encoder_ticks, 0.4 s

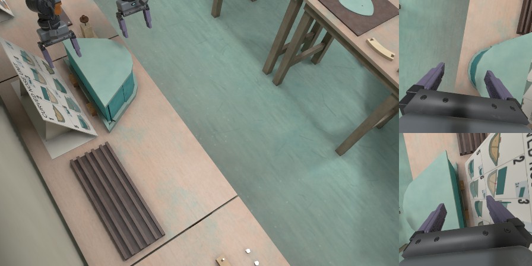R joints 78 33 -81 87 -71 -19 -70, 605 -130 261, 33 17 -93, 47 -88 0, 94. L joints 108 19 -121 115 -71 -14 32, 466 134 259, 33 17 -93, 47 -88 1, 94. Torso joints 560. Base. Camera 1498 143 1295, -47 15 -87, 12 99 10
2934,2421,1125,3036,1240,1831,1254,94,3273,2265,666,3359,1239,1885,2408,94,560,0,0,2048

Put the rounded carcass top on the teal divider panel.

done
